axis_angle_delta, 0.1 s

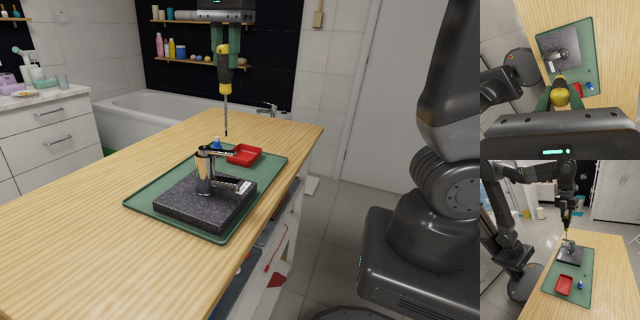R 529 56 344, 0 0 -100, 98 -19 0, 31. Base. Camera 240 570 419, 38 -80 -47, -89 -45 3

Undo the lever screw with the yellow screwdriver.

position: 2.1 3.4 0.2; rotation: 0.08 -0.04 -1.00 5.0; gripper: 2.2
base: 0.0 0.0 0.0
